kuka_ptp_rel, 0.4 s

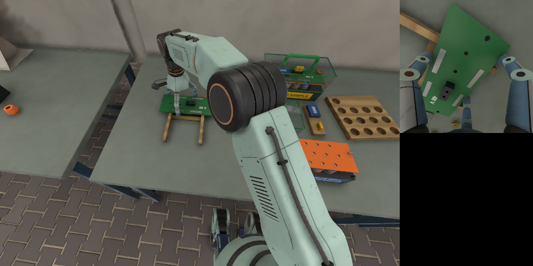R joints -34 46 56 -7 70 35, 519 361 879, 0 -1 -100, 100 3 0, 128, tips 0 -75 147, 60 36 148, -60 36 148. Torso joints 184. Base. Camera 45 218 1417, 50 6 -86, 12 -99 0

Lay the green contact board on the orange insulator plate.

PTP_REL {A1 -0.11, A2 -0.72, A3 -0.51, A4 0.03, A5 1.21, A6 -0.04}
GRIP(112.7)
SET_index({index_x 1.0, index_y -0.2, index_z -0.3})
SET_middle({middle_x -0.6, middle_y -1.2, middle_z -0.3})
